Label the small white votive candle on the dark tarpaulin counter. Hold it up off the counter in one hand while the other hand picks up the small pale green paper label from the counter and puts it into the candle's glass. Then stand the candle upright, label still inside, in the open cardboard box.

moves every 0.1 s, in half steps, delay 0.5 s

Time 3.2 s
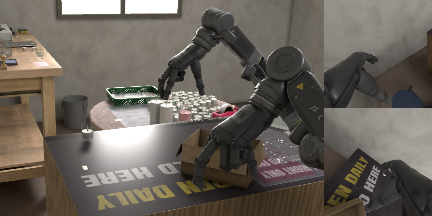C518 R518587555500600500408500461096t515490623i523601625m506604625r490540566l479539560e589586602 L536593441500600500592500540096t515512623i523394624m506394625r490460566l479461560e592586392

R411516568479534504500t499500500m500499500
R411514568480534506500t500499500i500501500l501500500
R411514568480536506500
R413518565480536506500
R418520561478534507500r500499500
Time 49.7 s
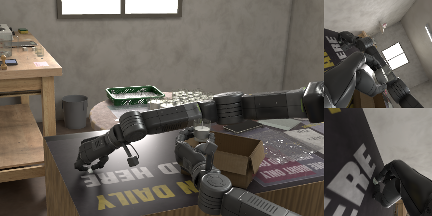C518 R449655568476582552408497462001t517535607i518558609m507544574r490540566l478539560e556603576 L530607526540480589591500459036t516480624i524428625m506429625r490457556l478458551e599627432

Rr500501499
Ri500497499
hold
hold
R504496500
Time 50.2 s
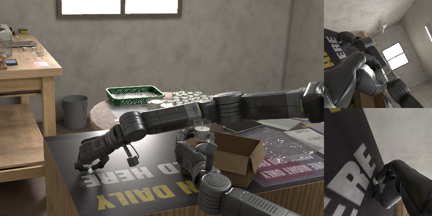C518 R449655569476582552408497462001t518534606i519557608m507544571r490540563l479539557e556603576 L530607526540480589591500459036t516480624i524428625m506429625r490457556l478458551e599627432

R504490500
R503478498
R502462496
R509444492
R516434488499498498500
R533432484490494492500
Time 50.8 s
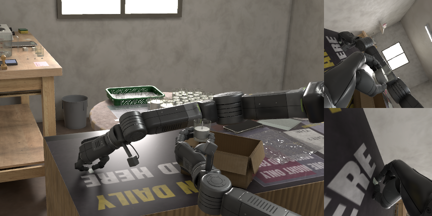C518 R449655569476582552408498462001t518534606i519557608m507544571r490541562l479539557e556603576 L530607526540480589591500459036t516480624i524428625m506429625r490457556l478458551e599627432

R549436476482488483500
R564438474476486477500
R572438468474482474500
R575438469471482473500
R576438466470482472500
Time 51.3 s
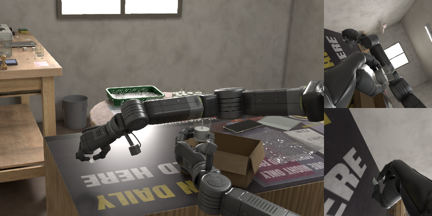C518 R451645567476583551408498461001t518534607i519557608m507544571r490541562l479539557e557600579 L530607526540480589591500459036t516480624i524428625m506429625r490457556l478458551e599627432

R574440467470484472500
R574438467470484472500
R576438466471482473500
R576438466471482473500
R576440466472482470500
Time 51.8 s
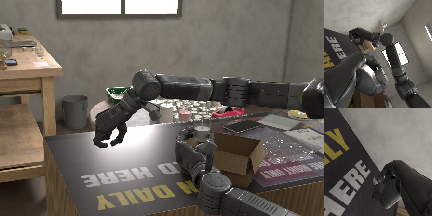C518 R467631559488594530414505449001t518534607i519557608m507544571r490541562l479539557e562594588 L530607526540480589591500459036t516480624i524428625m506429625r490457556l478458551e599627432

R574440467472482470500
R574440467470482472500e504484507
R574442467471482473500
R574442467471484473500
R575442465471484473500
